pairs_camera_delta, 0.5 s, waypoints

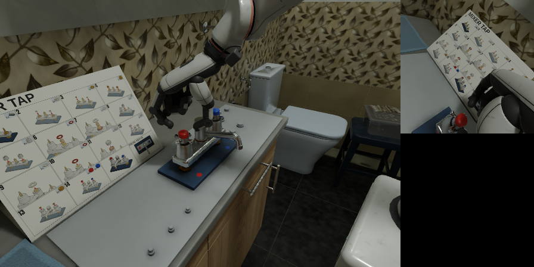R -44 -14 602, 0 85 52, -99 -7 13, 31, tips 22 30 160, 23 101 160, 9 63 98, -14 58 88, -31 58 78. Base. Camera 453, -2 -86 -52

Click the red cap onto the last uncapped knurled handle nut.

position x=+34 y=-38 z=-62 rotation rx=+0.0 ry=+0.0 rz=-0.1 grip=+3 thumb thumb_x=+0 thumb_y=-2 thumb_z=+1 index index_x=-1 index_y=+3 index_z=+2 middle middle_x=+0 middle_y=-1 middle_z=+7 ring ring_x=+0 ring_y=-1 ring_z=+5 little little_x=+2 little_y=-2 little_z=+6 | base forward=+0 left=+0 turn_left=+0.0
